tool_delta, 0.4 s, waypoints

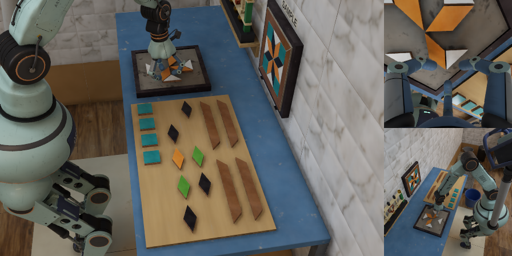R -85 955 1278, 9 100 -2, 40 -5 -92, 46, tips 0 -31 132, 27 15 133, -27 16 133. Base. Camera 1003, 1 69 73, 100 -1 0

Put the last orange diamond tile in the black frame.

R465633504504496444501i500500500m500499500 B500500500
